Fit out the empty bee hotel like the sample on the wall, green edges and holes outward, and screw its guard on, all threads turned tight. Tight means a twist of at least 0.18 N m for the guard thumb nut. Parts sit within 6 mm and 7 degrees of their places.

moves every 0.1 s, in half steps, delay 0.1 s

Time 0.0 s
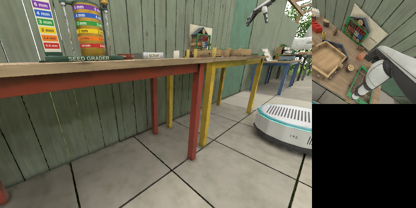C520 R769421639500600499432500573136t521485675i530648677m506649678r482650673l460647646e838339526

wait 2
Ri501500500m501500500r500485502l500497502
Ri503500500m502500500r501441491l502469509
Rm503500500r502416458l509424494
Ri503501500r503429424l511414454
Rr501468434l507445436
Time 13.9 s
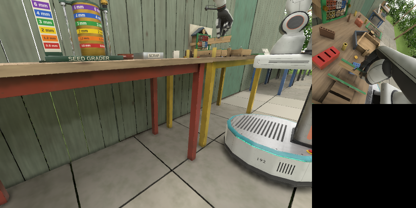C520 R645460566493600493577510563002t521555676i534577678m509578678r486559580l469559573e707368485

R590494566497500505500
R589498568497500505500
R588498567497502505500
R588500567497502505500
R589502565498502503500
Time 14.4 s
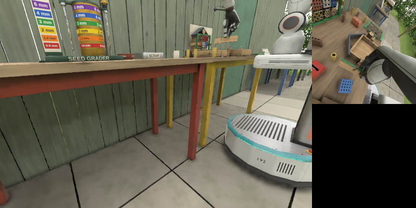C520 R666459582487598488577518562002t521555676i534577678m509578678r486560580l469559573e712368484

R587504564498502503500
R583506563498502506500
R579508561498500506500
R581512559498500503500
R577516557498502503500
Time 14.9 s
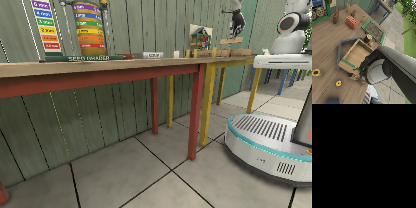C520 R690459601480597484576526560002t521555676i534577678m509578678r486560580l469559573e712369491

R571522555498502503500
R568530553498502503500
R554538541498500503500
R536544525
R518538513502502501500
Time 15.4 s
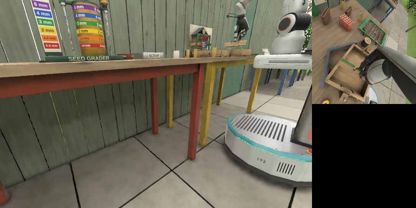C520 R709466615475595480575532558002t521555676i534577678m509578678r486560580l469559573e713372504

R505518503
hold
hold
hold
hold
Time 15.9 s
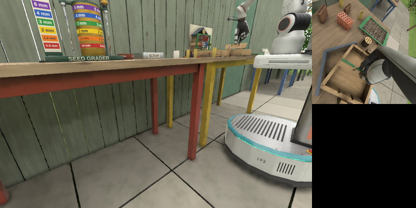C520 R711471617475595480575532558002t521555676i534577678m509578678r486560580l469559573e714372507

hold
R497500498
hold
hold
hold
R502504497501502498500
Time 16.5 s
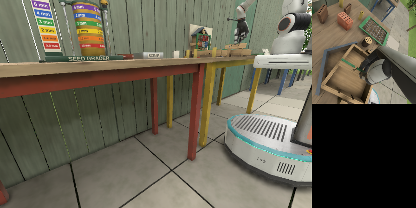C520 R711471617475595480575532558002t521555676i534577678m509578678r486560580l469559573e714372507

R505510496500504497500t504526490m499486493r500501499
R504512498
R501510498
R503506500
hold
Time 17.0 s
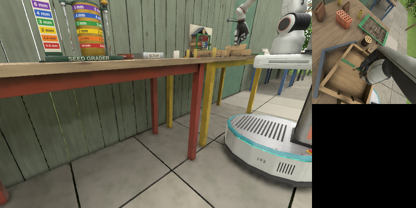C520 R711474616476595481576531557002t522554676i534577678m509578678r486561579l469559572e713373507

R504500501
R503498500501500498500
R496498495508500489500
R486496488517500480500
R482496485520500475500
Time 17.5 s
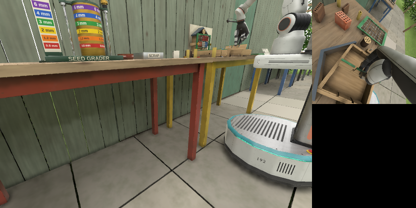C520 R712474616481597484578525558002t522555676i534577678m509578678r486561579l469559572e713372507

R483498486519500477500
R485500487517500480500
R488502489514500483500
R493504493
R498506496
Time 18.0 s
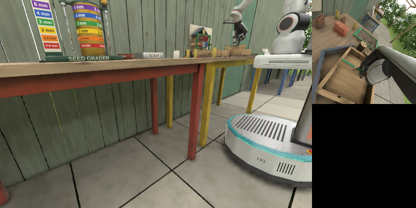C520 R709475614500600500580500560002t522555676i534577678m509578678r486561579l469559572e711370499

hold
hold
hold
R500516497501500498500
R498536496
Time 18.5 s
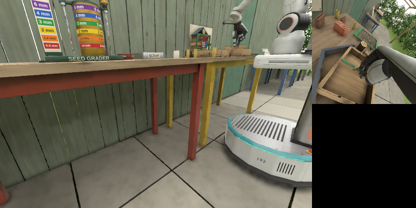C520 R709476614500600500580500559002t522555676i534577678m509578678r486561579l469559572e711370499

R498546496501500498500
R500542497
R500530497
R502520497
R501510498
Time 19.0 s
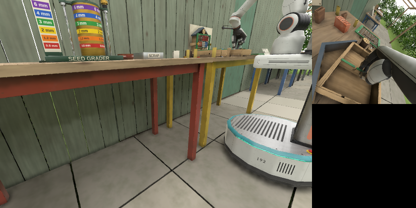C520 R709486614501600500581499559002t522555676i534577678m509578678r486561579l469559572e709371503

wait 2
Rt503520493i497488496m499489495
R501496498t501507498i499496499m499496499
Rt500499500i500501500m500501500
R501492498t500499500i500501500
R500474497t500499499i500502499m500502499
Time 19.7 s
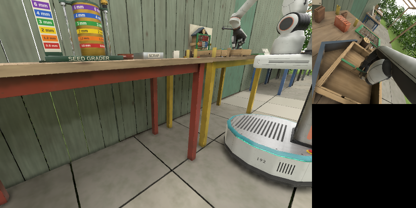C520 R709487613501600500580499559005t522552676i534579679m509579678r486561579l469559572e709371503

R500452497t500498500i500502500m500502500
R493430495500492500500t500495500i500507500m500506500r500499502l500499502
R485420490500484500500t500491501i500510500m500509500l500499504
R478428482500474500500t500494500m500507500r500497509l500498504
R472442478500466500500t500497500i500504499r500498506l501498508
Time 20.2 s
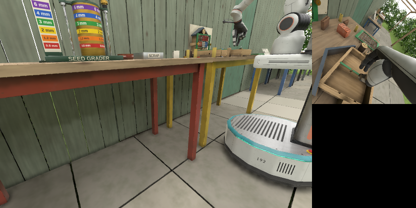C520 R706471612501600501575499566020t521545676i534587678m509587678r486560581l469558575e711369495

R470462476500464500500l501499505
R467476477500462500500r500498505l500501504
R467486477499462502500l501500502
R467490477499462502500l501500502
R469494478499462502500r500500502
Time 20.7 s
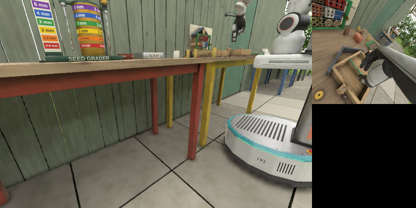C520 R698463606501600501548499588024t521544676i534589678m509589678r486556591l469557582e715368481

R467496477499462502500r500501502l500499502
R467498477499464502500
R467500477499464502500
R469500478500462503500
R469500478500462503500
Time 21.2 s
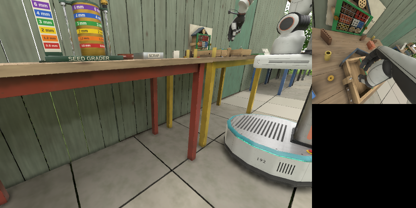C520 R689462600501600501514499599024t521544676i534589678m509589678r486557593l469556584e718368473

R469500478499462502500l501500500
R467502477499462502500
R467500477499462502500
R469500478499464502500
R469500478498462503500
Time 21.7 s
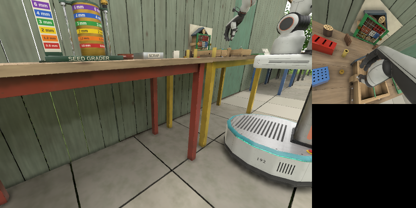C520 R680462594501600501478499598024t521544676i534589678m509589678r486557593l470556584e719368468

R469502478498462503500
R466500479499462502500
R466502479499464502500
R467502477498464503500
R467502477498462503500
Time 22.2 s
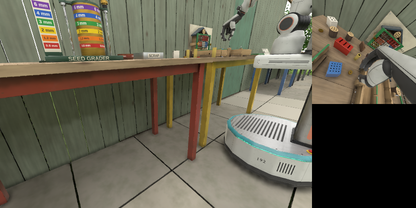C520 R671463588501600502445499584024t521544676i534589678m509589678r486557593l470556584e719368467

R469500478496462502500
R469500478496462502500
R468500480498462503500
R467502477499462502500
R467502477497464500500
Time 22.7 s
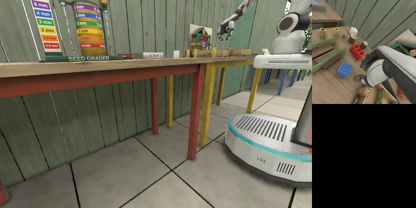C520 R662462583500600501419499559024t521544676i534589678m509589678r486557593l470556584e718368471

R467500477496464502500
R468500480496462502500
R468500480497462500500
R467502477497462500500
R467502477497462500500
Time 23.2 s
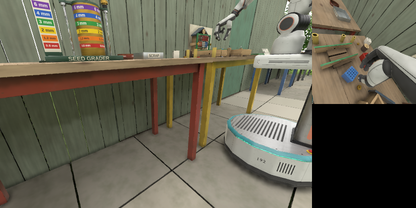C520 R654462577500600501405500530024t521544676i534589678m509589678r486557593l470556584e716368478

R467502477497462500500
R469500478497462500500
R469500478497462500500
R468500480497464500500
R468502480497464500500
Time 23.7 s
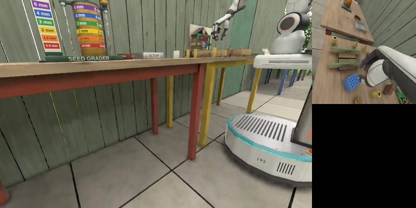C520 R644463571500600501400500491024t521544676i534589678m509589678r486557593l470556584e713368486

R469504478499464502500
R471508479499464502500
R471512479497466500500
R472516480497468500500
R472522480497468500500
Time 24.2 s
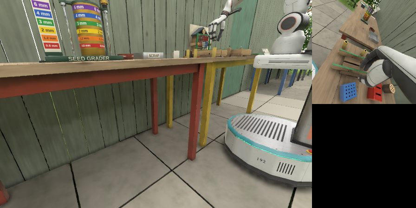C520 R636464566500600500408500462024t521544676i534589678m509589678r486557593l470556584e708370495

R474534482498468499500
R477546484500472500500
R484554488499480502500
R492550494499490502500
R498530496500496500500
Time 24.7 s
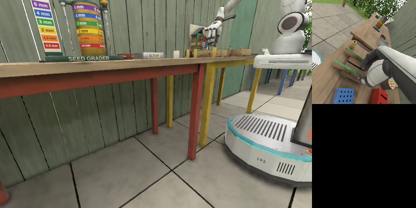C520 R629476561500600499422500438024t521544676i534589678m509589678r486557593l470556584e701373504

hold
R503498500
hold
hold
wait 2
R503498500
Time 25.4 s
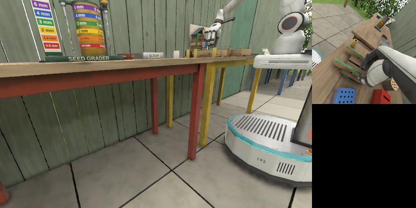C520 R629479561500600500422500437024t521544676i534589678m509589678r486557593l470556584e700373505

hold
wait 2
R501518498499500502500
R500536497
R498542499
R500532500
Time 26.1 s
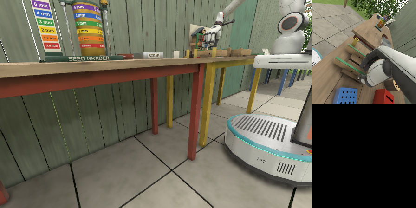C520 R629484561500600499422499437024t521544676i534589678m509589678r486557593l470556584e699374507

R503516500
hold
R501500498
hold
Rt500502500i500499500m500497500
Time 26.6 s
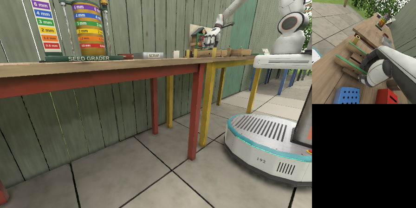C520 R629488561499600499422499437024t521544676i534589678m509589678r486557593l470556584e698375509

Rt500504500i500497500m500495500
Rm500495500
Rt500503500i500496500m500495500
Rt500503500i500496500m500495500
Rt500503500m500495500
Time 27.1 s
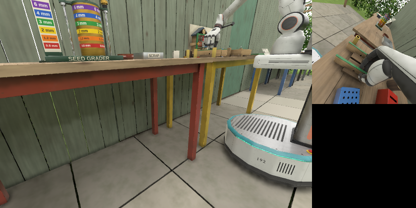C520 R629488561499600499422499437014t522548676i534585678m509583678r486557593l470556584e698375509

Rt500503500i500496500m500495500
Rt500503500i500496500m500495500
Rt499504500i500496500m500499499
Rt499499500i500496500m500500499
Ri500496500
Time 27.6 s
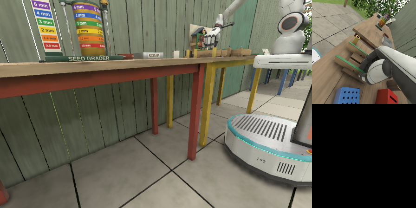C520 R629488561499600499422499437006t521552677i534580678m509579678r486557593l470556584e698375509

Rt500498500i500496500
Rt501512497i499497499m499495498r500500499l500500499
Rt503524493i498493497m499491496r500500496l500500496
R501494498t504532488i497489495m499487494l501500496
R501476498i497487494r500500496l501501496
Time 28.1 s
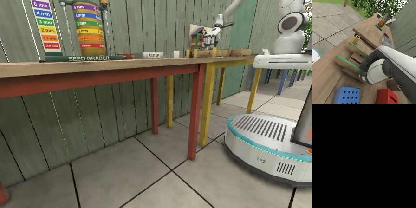C520 R629488561499600499422499437003t521554676i534578678m509578677r486557591l470556582e698375509

R503452500t503528489i497486494m498485493r500500496l501501496
R511428505500504500500r500500496
R521414512501510498500r499501496l500501497
R538416522502520497500r499501496l500501497
R557426533503530495500
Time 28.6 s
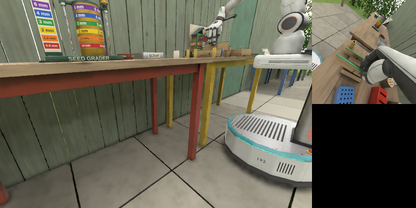C520 R632471563500600500419500441002t521554676i534578678m508577678r486557585l470557577e702372503

R569444541502536494500r500501497l500501497
R570462542503536492500
R572476544504536491500
R572484544501538491500r499502498l500501499
R574492545501538491500
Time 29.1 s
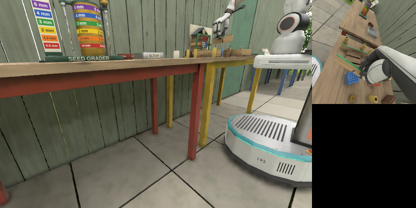C520 R651460574506600501404506471002t521554676i534578678m508577678r486558581l469559573e710369494

R572496544501538491500
R569498544503538490500r500502499
R571498545503538490500
R571500545501536491500
R573500546501536491500
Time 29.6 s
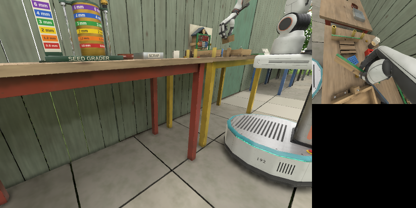C520 R670459587513599498401513507002t521554676i534578678m508577678r486561579l469560573e713369492

R571500545500538490500
R573500546500538490500
R571500548499536492500
R570500547499538492500
R573500546499538492500
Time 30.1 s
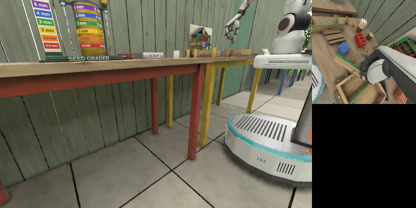C520 R690459599518598489411520541002t521554676i534578678m508577678r486561579l469560573e715369495

R573500546499536492500
R573502546497536493500
R568508546496536492500
R565524543496534492500
R558542539497530493500
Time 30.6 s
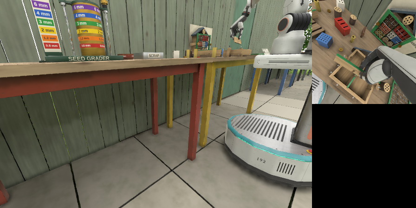C520 R710460611518596478432528568002t521554676i534578678m508577678r486561579l469560573e718371503

R535554523499518494500
R517554510502508497500t502527489i496486494m500485492
R503534502
R498510499
hold
